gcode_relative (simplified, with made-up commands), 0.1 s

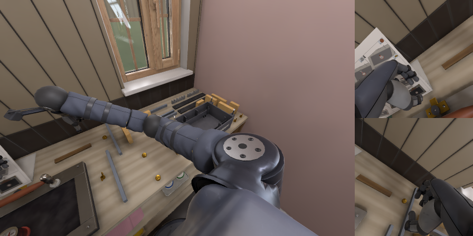R 672 -73 212, 0 1 -100, 97 -24 -1, 18, tips 17 24 106, 17 70 107, 7 44 74, -10 40 66, -21 39 60. L 739 206 153, 0 0 -100, -97 22 0, 29, tips 15 -24 125, 24 -69 125, 6 -69 126, -10 -40 66, -21 -39 60. Base. Head -51 42. Camera 104 -65 596, 47 -57 -67, -77 -63 0

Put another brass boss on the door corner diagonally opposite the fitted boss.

T1 G91 G1 X0.0 Y0.0 Z0.0 A0.0 B0.0 C0.0 S17.5
T2 G91 G1 X0.0 Y0.0 Z0.0 A0.0 B0.0 C0.0 S29.6
M100 (base) 0.0 0.0 -3.3
